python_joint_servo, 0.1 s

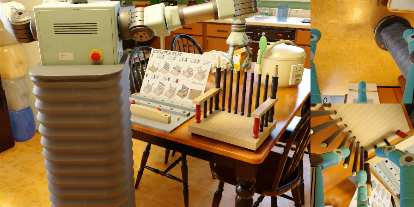R joints 46 107 -56 100 -109 94 67, 266 -627 317, 0 -1 -100, 17 98 -1, 52, tips 0 -34 147, 29 17 146, -30 17 147. L joints 114 42 -97 91 -114 123 -84, 511 254 464, 0 0 -100, 0 -100 0, 142, tips 0 82 147, 71 -41 147, -71 -41 147. Torso joints 469. Base. Camera -1219 -295 712, 93 2 -36, 2 -100 -2
right.servo_j([0.800, 1.865, -0.985, 1.744, -1.900, 1.647, 1.176])
right.gripper.move(0.052)
right.move_thumb(0.000, -0.034, 0.147)
right.move_index(0.029, 0.017, 0.146)
right.move_middle(-0.030, 0.017, 0.147)
left.servo_j([1.996, 0.740, -1.700, 1.585, -1.995, 2.139, -1.462])
left.gripper.move(0.142)
left.move_thumb(0.000, 0.082, 0.147)
left.move_index(0.071, -0.041, 0.147)
left.move_middle(-0.071, -0.041, 0.147)
torso.move(0.469)
base.move(0.000, 0.000, 0.000)

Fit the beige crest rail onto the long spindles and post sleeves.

right.servo_j([0.800, 1.790, -0.996, 1.973, -1.978, 1.597, 1.292])
right.move_middle(-0.029, 0.017, 0.147)
left.servo_j([1.998, 0.740, -1.700, 1.585, -1.995, 2.141, -1.463])
